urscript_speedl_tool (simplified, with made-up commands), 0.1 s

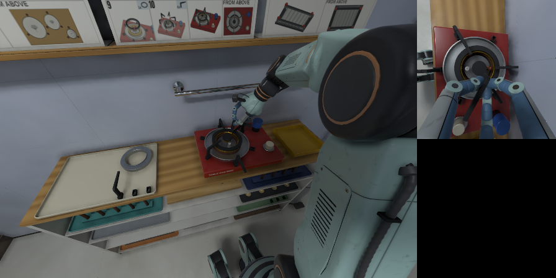R 123 388 500, -43 89 16, 28 -4 96, 4, tips 0 -13 147, 6 6 144, -7 5 144. Base. Head -23 45. Camera 584, 0 71 71, 100 0 0

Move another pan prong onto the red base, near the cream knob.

speedl(in_tool([-0.166, 0.044, -0.014, 0.43, -0.30, 0.22]), a=5)
rq_move(255)
set_thumb([0.000, 0.000, 0.000])
set_index([0.000, 0.000, 0.000])
set_middle([0.000, 0.000, 0.000])
set_base([0.000, 0.000, 0.00])
set_head([0.00, 0.00])
